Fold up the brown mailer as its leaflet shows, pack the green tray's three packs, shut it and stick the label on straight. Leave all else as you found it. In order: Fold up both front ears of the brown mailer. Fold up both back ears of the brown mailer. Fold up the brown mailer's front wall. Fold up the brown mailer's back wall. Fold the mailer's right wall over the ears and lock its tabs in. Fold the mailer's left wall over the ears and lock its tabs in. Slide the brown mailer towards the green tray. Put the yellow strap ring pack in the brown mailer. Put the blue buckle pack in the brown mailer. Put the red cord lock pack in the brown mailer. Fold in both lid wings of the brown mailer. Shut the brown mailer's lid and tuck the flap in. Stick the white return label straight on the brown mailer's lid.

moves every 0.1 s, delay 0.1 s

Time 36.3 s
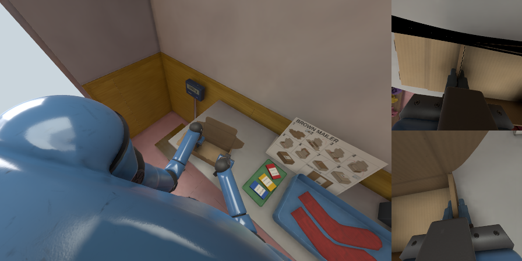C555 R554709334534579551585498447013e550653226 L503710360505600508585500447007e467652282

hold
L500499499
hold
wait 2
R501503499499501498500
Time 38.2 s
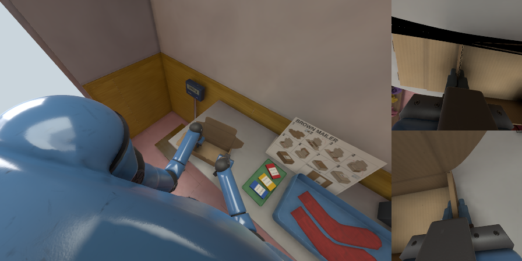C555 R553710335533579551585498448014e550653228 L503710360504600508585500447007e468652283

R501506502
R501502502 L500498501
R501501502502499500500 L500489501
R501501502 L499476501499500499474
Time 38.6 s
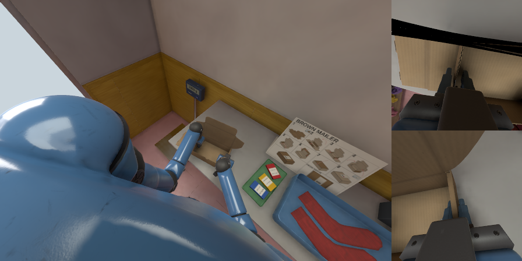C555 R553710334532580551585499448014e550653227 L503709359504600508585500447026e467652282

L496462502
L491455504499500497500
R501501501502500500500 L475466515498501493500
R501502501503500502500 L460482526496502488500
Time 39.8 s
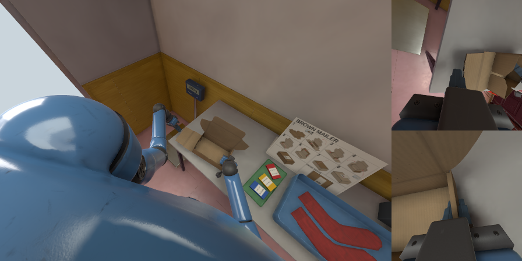C555 R554710334518578560584520449014e552654220 L472700384548587492571455446000e454643309

R501501500502501500500 L514516492496501494500
L518511489496502493500
R500502501500500497500 L513505492497501494500
R500502501497500493500 L507498496498501497500
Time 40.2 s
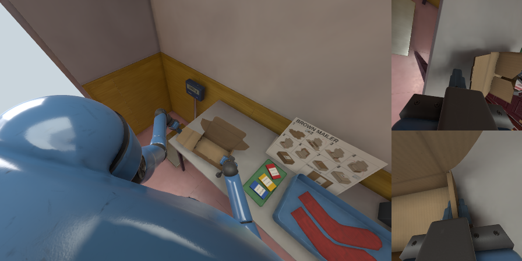C555 R554710334518578560584521449014e552654220 L477707381557581486565445447000e454642312

R499502501496500491500 L507487496497501498500
R499502502496500490500 L511477494496501497500
R499502502496500491500 L515472491496501497500
R499502501497500492500 L517472490496501498530
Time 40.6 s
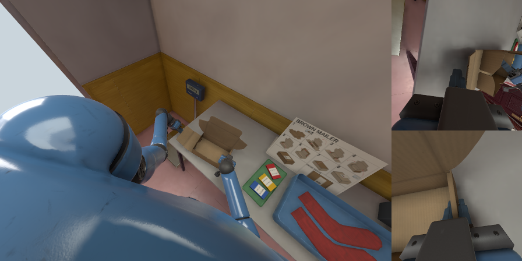C555 R554710335526579555585508448014e551653224 L481702378560578481561440449000e455642311

L518482490496500499500
R500502500500499497500 L517494492497500500540
L515506492499500501540
L515513493501500501540
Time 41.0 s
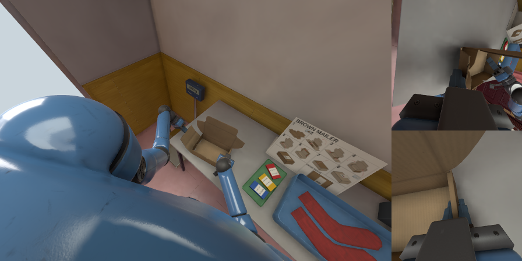C555 R553710335531579552585501448014e550653227 L488695374561576477561437452003e458644308

L518508491501500502540
L520499488501500502530
L520491488502500501500
R500502500501500499500 L519488489503499501500
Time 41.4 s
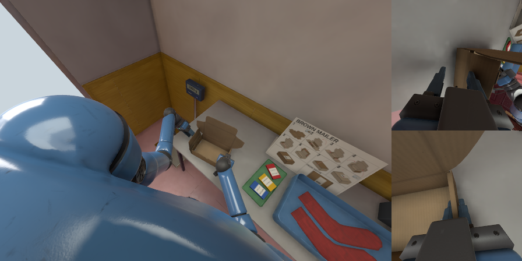C555 R553710335531580552586500448014e550653226 L496697370559578478562439451060e461646303

L519492490507499502500
L520499489511499503504
L519506489514497506500
L515511490516495509497
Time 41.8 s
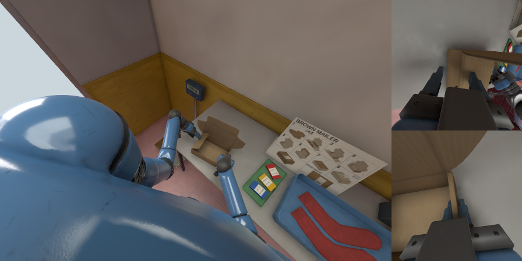C555 R554710335530580552585501448014e550653226 L504694366556582488565447446063e463650293

L512515492517494510500
L509517494516494509492
L505514494516495506500
L501511494516496503492
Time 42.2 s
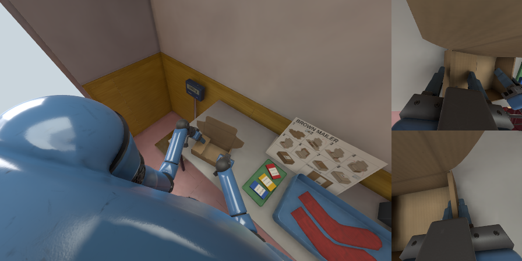C555 R553710335531580552585500448014e550653227 L509699363545589513576471442056e463653278

L498513496515496500500
L498516498513497498490
L498517500512498497500
L498517501510498497494
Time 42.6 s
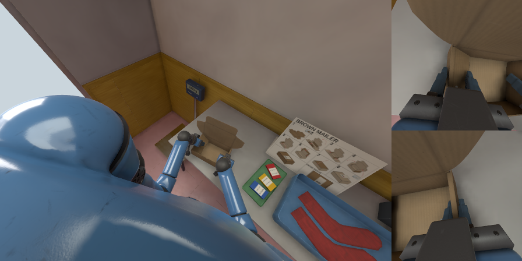C555 R554710335531580551585500448014e550653227 L509704362542583536579486441042e460654265

L499514502507496501497
L500510502504495505490
L498505503503495506489
L495502504503495506474
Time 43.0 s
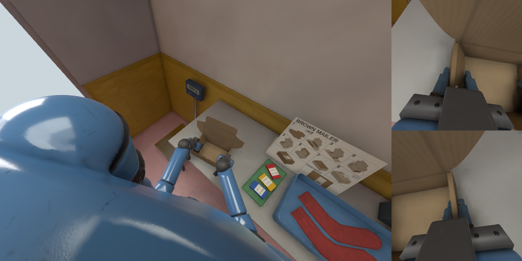C555 R553710335531580551585500448014e550653227 L508708362538579548583494444038e457654259

L494500505503497505500
L493499506503499504462
L494499505
hold
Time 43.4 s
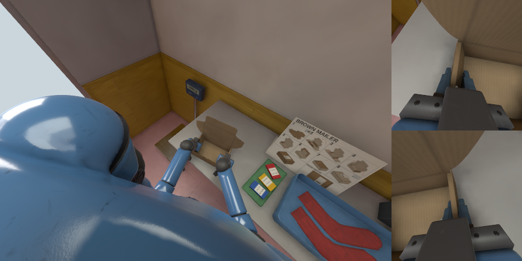C555 R553710335531580552586501448014e550653227 L506708363532579553585501447027e457654259

hold
hold
hold
hold
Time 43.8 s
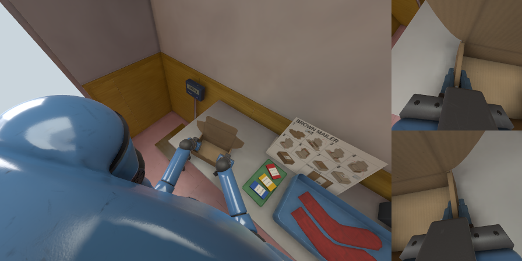C555 R553710335531580551585500448014e550653227 L505708364532579553585501447016e457654259

hold
hold
L499501501502499503510
L498500502502500504506
L496499503502500504500
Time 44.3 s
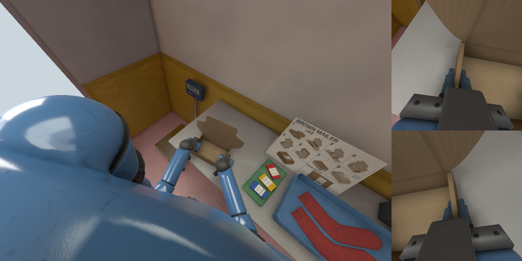C555 R553710335531580551585500448014e550653227 L505708364531579554585502448016e457654259

L496498504502500504490
L496497503502499503476
L498498502501499501500
L500500501500500500500
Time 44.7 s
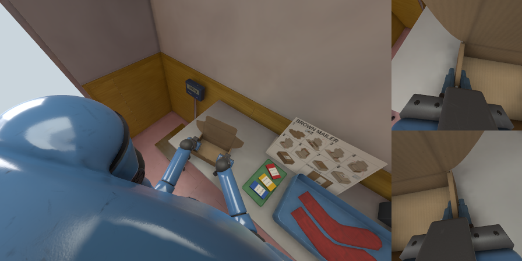C555 R553710335531580552586501448014e550653227 L504707364528579555585506448014e457654259

L502501500500500500500
L502502499
hold
L501502500
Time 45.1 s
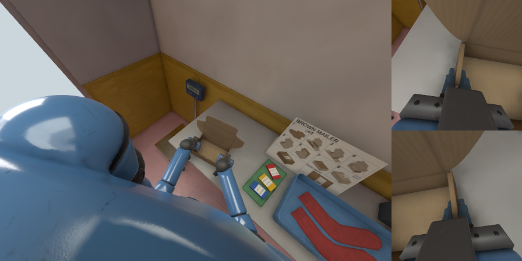C555 R553710335531580552585500448014e550653227 L505707364529579554585505447014e457654259

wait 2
R501502500 L500501500501499501500
L500502500
L500505500
L500508500
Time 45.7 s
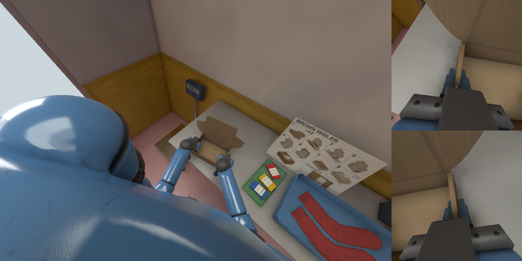C555 R553710335531580551585500448014e550653227 L505708364530579554585504447014e457654259

L500511500
L500515500
L500518500
L499520500
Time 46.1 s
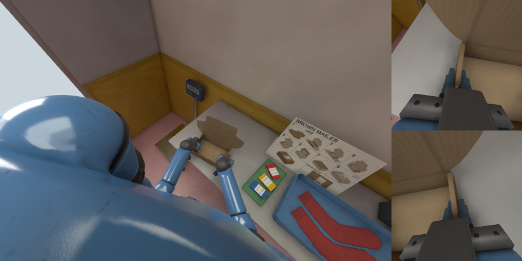C555 R554710335531580551585500448014e550653228 L505709365530578555585504447015e458654260

L499519499
L499519499
hold
hold
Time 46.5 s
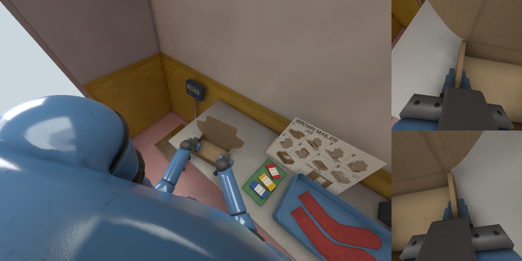C555 R553710336531580551585500448014e550653229 L505710365530579554585504447014e458654261

hold
L500513499500500500500
R501501502 L500508499499500499500
R501501502502500499500 L500504500499500498500
R502501502 L501500500499500498500
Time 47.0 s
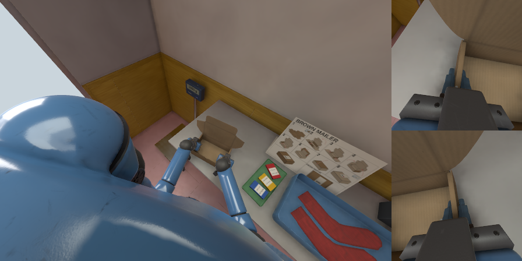C555 R553710335531580551585500448014e550653228 L505710365531579553585502448014e457654260

R505498502 L505497499
R511495500 L511494498
R524495497 L523495495
R537498494 L537497492
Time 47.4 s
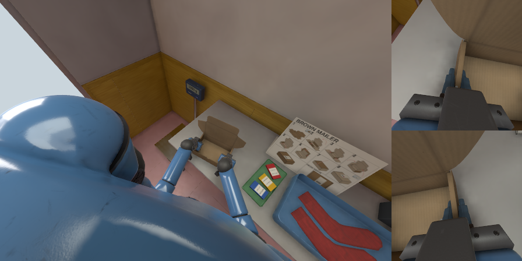C555 R557709334532579552585500448014e550653225 L508708364532579553585500448013e457654259

R546500492 L546499491
R551500491 L551500490
R553500490 L553500490
R551500491 L551500490
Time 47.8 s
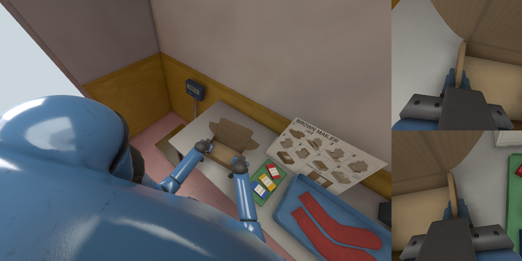C555 R577709331531579553586501448014e553653221 L529708360531579553586501448013e459654266

R543500492 L543500491
R534500494500501499500 L534500493
R520503496 L520503496
R509505499500501499517 L509505498499501500517
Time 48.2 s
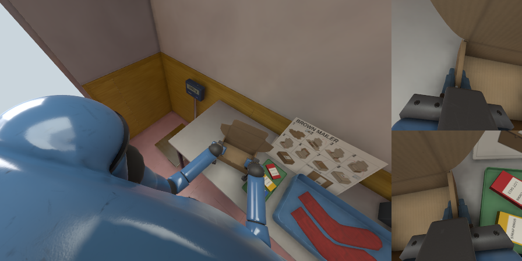C555 R594709328532579553585500448014e555654220 L546708357532579553585501448013e467654273

L502504499
R501503500
hold
R500503500
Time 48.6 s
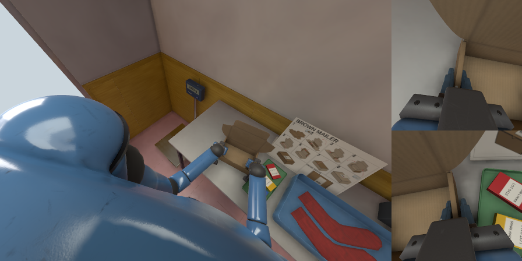C555 R596710328532579552585500448028e556654221 L548709357532579552585500448024e469653274

hold
R499501499500500500500 L499499500
R498491498497500502500 L498490499498500501500
R497478495494501503500 L497478497495500503500
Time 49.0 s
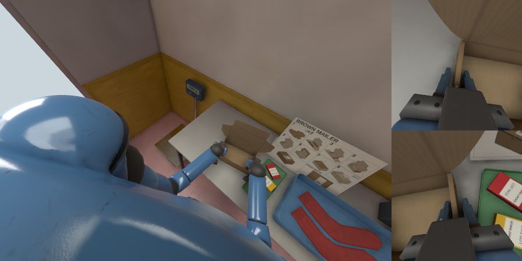C555 R595709327531580551585500448031e555653221 L547709356532580551585500447030e469653274

R496461493491500505500 L497464494491500505500
R496452489488496507531 L496455492487499506506
R503460482487485506500 L495454495479493501500
R510476475488472503500 L496458498471487495500
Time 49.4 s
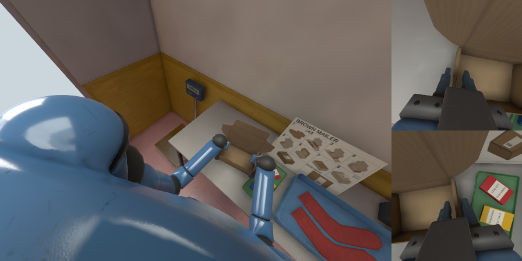C555 R594692323522589540588500452031e557653224 L546693354526589538586497449030e472653277

R516488471491465501500 L497464502467483489500
R518495470493463500500 L498470504466480486500
R517498470494463500500 L498472505466479485500
R517498470494463500500 L499472506467479485500
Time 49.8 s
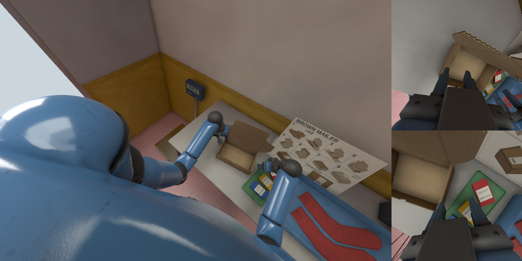C555 R601688310501594534600498502061e560653224 L544678354537593501592464484036e478649290

R517502470494464499500 L499471506467479485500
R516507473494468499500 L500470507466479485500
R511519482496478500500 L500470508466479485500
R506529490498488500500 L500469509467479485500
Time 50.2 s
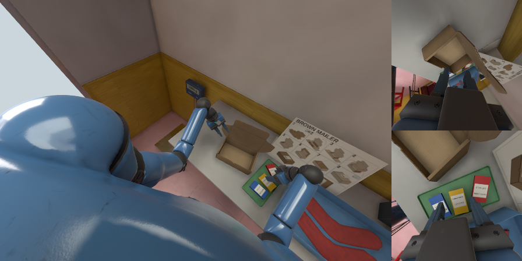C555 R608690298487596524586499550062e565652225 L544665357561574473578448535036e477645302

R502526495499495499500 L503468511469479485500
R500516498 L507469514471481486500
R500508500 L515476517481488491500
L521484518491495496500
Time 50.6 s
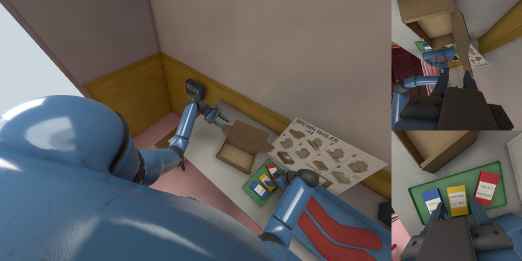C555 R609699297485597522583500556062e565652225 L547652363583545467552461576036e474643307

L519491514497498499500
L512495509
L506497504
hold
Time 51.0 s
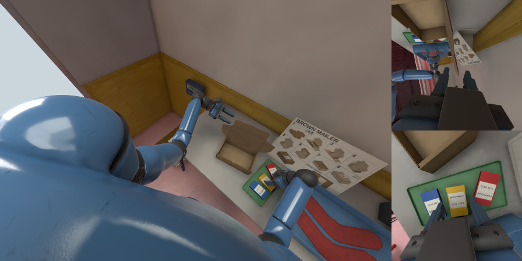C555 R609700297486597522583500556062e564652225 L553648368585542467549463579036e477639313

hold
hold
hold
R500500500
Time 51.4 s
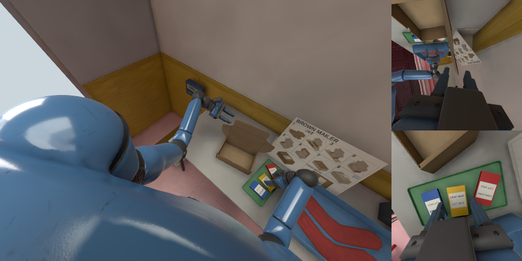C555 R609700297486597522583500556062e565652225 L554648368585542467549463579036e477639314

R500499499
R499498498
hold
hold
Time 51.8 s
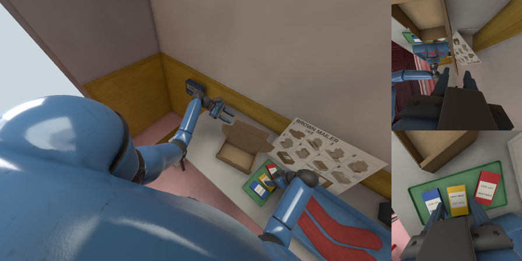C555 R609699296486597522583500556062e565652224 L554648368585542467549463579036e477639314

hold
R501507500500501500500
R501514499500502500500
R501519499
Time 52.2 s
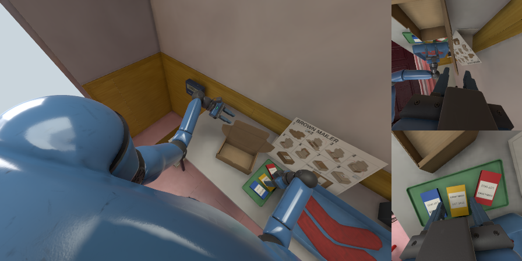C555 R609701296486597522583500555062e564652224 L554648368585542467549463579036e477639314

R501521499500501500500
R500517499500501500500
R500511500
R500505500
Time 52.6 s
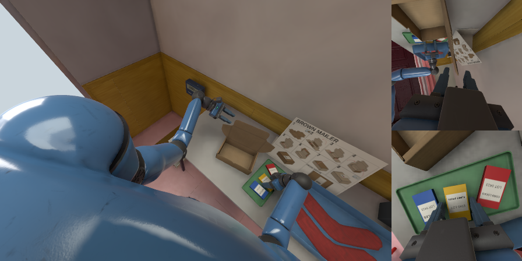C555 R609709296486597522584500554062e564652224 L554648368585542468549463579036e477639314

R500501500
hold
R500500500500500500495
hold
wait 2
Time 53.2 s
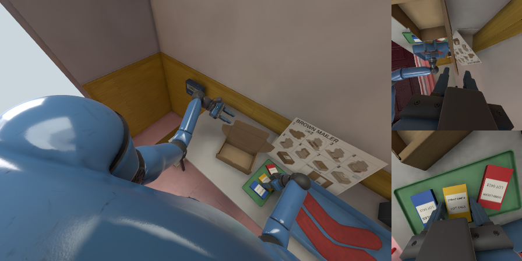C555 R609710296486597522584500554062e564652224 L554648368585542467549463579036e477639314

R500499500500500500495
hold
R500500500500500500495
hold
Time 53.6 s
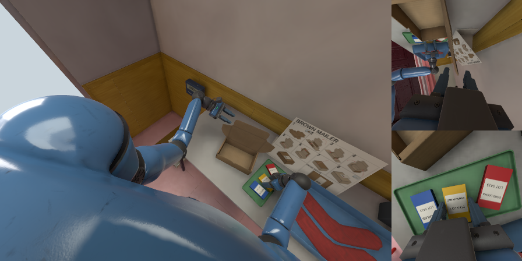C555 R609710296486597522584500554054e564652224 L554648368585542467549463579036e477639314

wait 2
R500490500
R500478500
R499465500
R497455502500502500500
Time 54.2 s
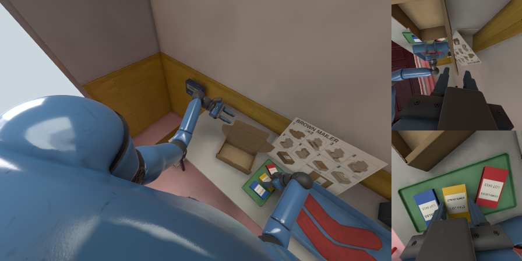C555 R610706296486597522584500554053e564652224 L554648368585542467549463579036e477639314

R486454513501509500500
R472460525503517501500
R461477536504524501500
R454493542505529501500
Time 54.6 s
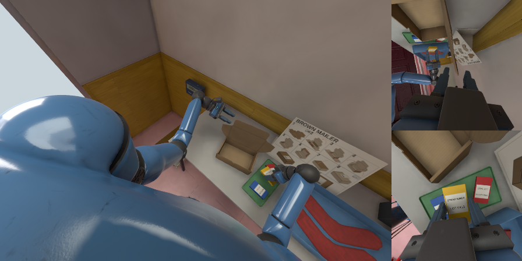C555 R603687302490596526591499542053e563652225 L554648368585542467549463579036e477639314

R451500545506531500500
R451501545506531500500
R451501545506531500500
R452502545506531501500
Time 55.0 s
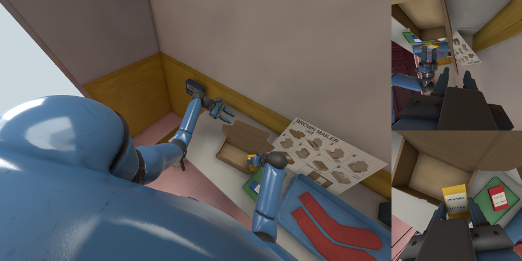C555 R583685321504594534600497497053e558652227 L554648368585542467549463579036e477639314

R453508543505530501500
R457517539502528502500 L501501499
R473533525498518503500 L505504496
R490546511494507504500 L511507492500499500500
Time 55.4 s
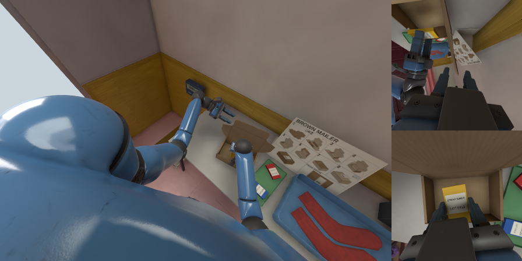C555 R563689339519592534589499454053e552649240 L554648368585542468549463579036e477639314

R499545502493501505500 L515508490
R502536500494500505500 L517508491500500500486
R502524499496500503500 L512506494
R501513500498500501500 L506503496500500500464
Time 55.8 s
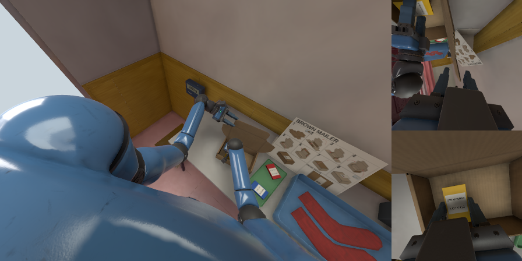C555 R560707342515596524585500448053e552646248 L559652365585542468548463579036e479640311

R500506500 L501501497
hold
hold
L500498500502499498500
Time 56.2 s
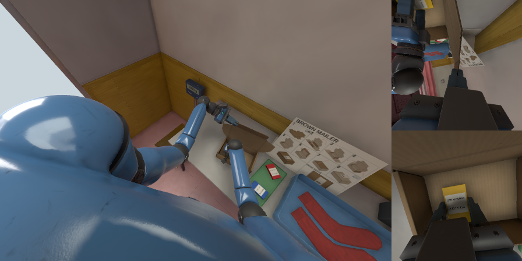C555 R560711342514596523585500448054e553646249 L561653363584543468549464579002e480640310

L496501493509499494500
L492504486518500489500
L490506483530500481500
L491509485539500476500
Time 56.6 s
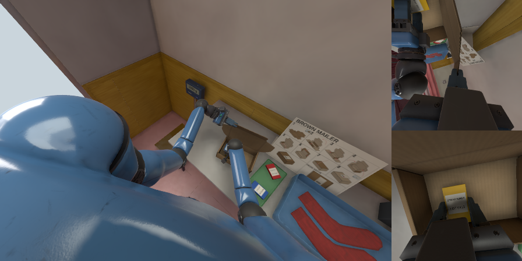C555 R560711342514596523585500448053e552646249 L559654360588539473545450574002e476644304

L493510488540500475500
L495511491538500477500
L497512494537499478500
L498512497536499479500
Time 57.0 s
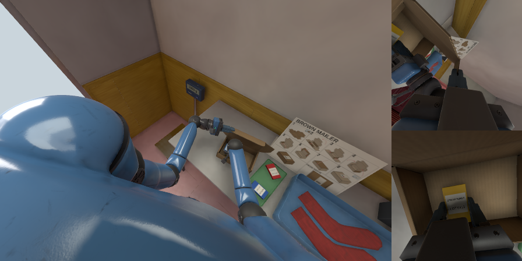C555 R560711342514596523585500448053e553646250 L556658355598516489519407531002e469651287

R500501500500500500500 L499511498535499479500
L500511499535500479500
R500500500 L501511501535500480500
L502510502533499481500
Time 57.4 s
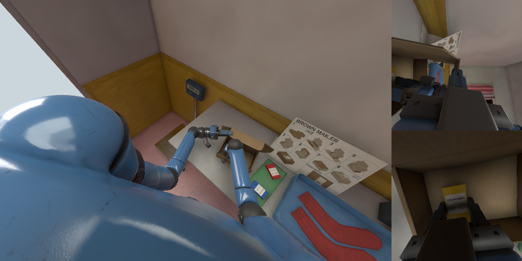C555 R560711342514597522585500448054e553646250 L555663354599489491487403480002e468651287

L502507502528500484500
L502504502519500489500
L501500501504500498500
L500496500490500507500
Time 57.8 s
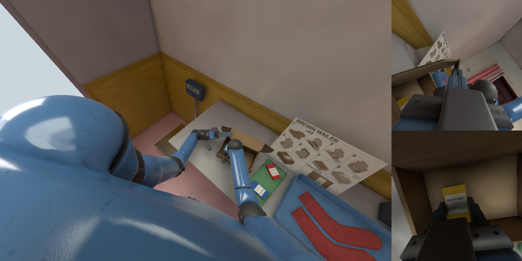C555 R560711342514597522585500448053e553646249 L556666355594470483466424445002e473647299

L500492500477500515500
L500489500469500519500
R500499500 L501488501466500521522
R501498501 L502488503466500521500
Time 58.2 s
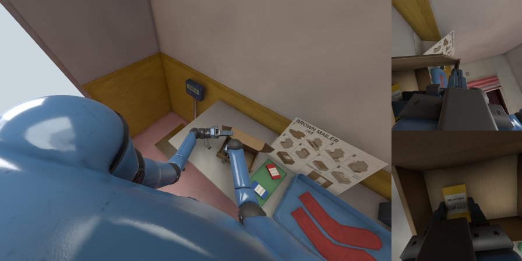C555 R560711342514596522585500448053e553646249 L556663355598485490483406472002e470651290

R502496503 L502489504466499520528
R503497505 L503489505466499520500
R504500507500500500514 L503490505467500519500
R503501505 L502493504479500512500
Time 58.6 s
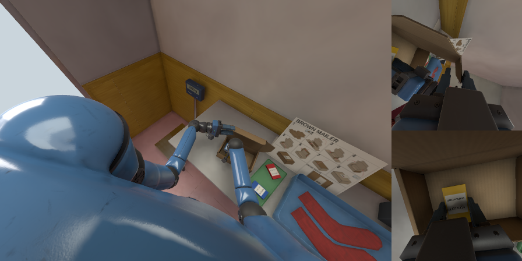C555 R561710343514596522585500448053e553645250 L557658357599513492514404523030e469651288

L501498501492500505500
hold
hold
hold
